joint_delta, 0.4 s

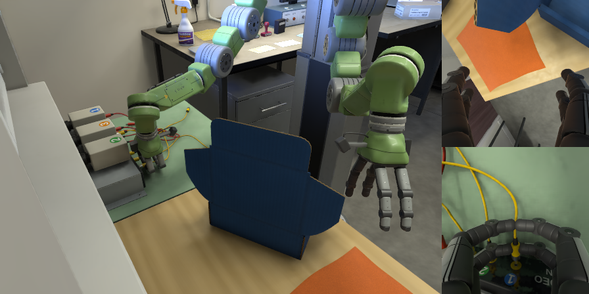R joints -21 45 4 41 122 123 67, 601 -71 15, -7 -31 -95, -1 95 -31, 0, tips 18 -6 131, 18 7 130, -18 11 129, -18 -11 129. L joints 50 -25 69 85 127 139 135, 351 519 174, 22 26 -94, -48 -81 -34, 126, tips 18 74 147, 18 -74 147, -18 -74 147, -18 74 147. Torso joints 673. Base. Camera 838 744 619, -44 -71 -55, -84 54 -2

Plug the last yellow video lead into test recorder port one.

R507595435414549416558500t500519484i500472476m500474480r500526480 L498502499498499500501500 B500500500
